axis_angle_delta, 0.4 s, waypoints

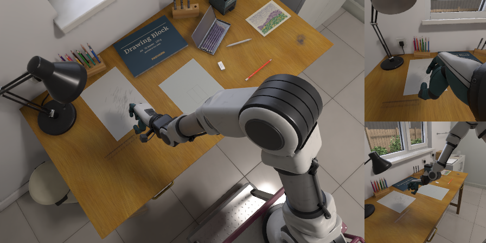R 891 71 143, 28 52 -80, 94 -34 11, 17, tips 17 24 107, 17 70 108, 6 44 75, -10 40 66. Camera 543 60 981, 26 -15 -95, -63 -77 -5

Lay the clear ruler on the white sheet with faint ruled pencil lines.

position: 0.2 10.3 -10.5; rotation: -0.30 0.34 0.89 21.0; gripper: 1.7; thumb: 0.0 -0.1 0.0; index: 0.0 0.0 0.0; middle: 0.0 0.0 0.0; ring: 0.0 0.0 0.0
